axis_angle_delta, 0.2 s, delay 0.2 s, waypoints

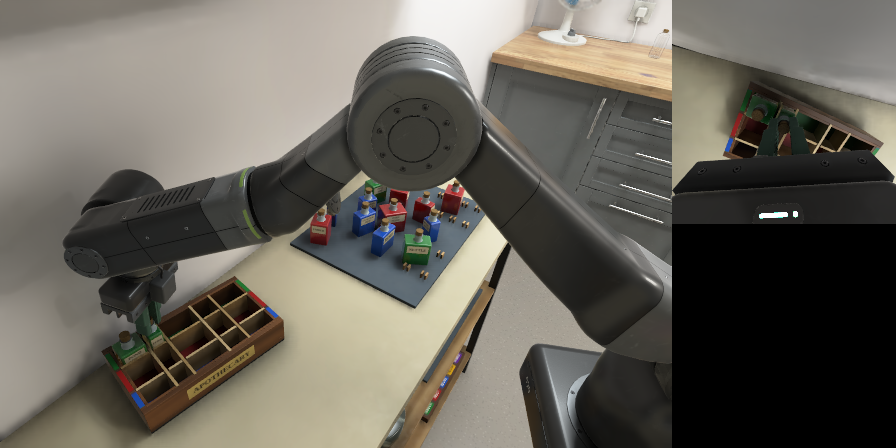R 769 -24 94, 12 -1 -99, -11 -99 0, 14. Base. Camera 432 375 638, 10 -79 -61, -99 -16 4

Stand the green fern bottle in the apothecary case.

position: 0.0 0.1 -0.6; rotation: 0.96 0.29 0.01 0.2; gripper: 2.6
base: 0.0 0.0 0.0
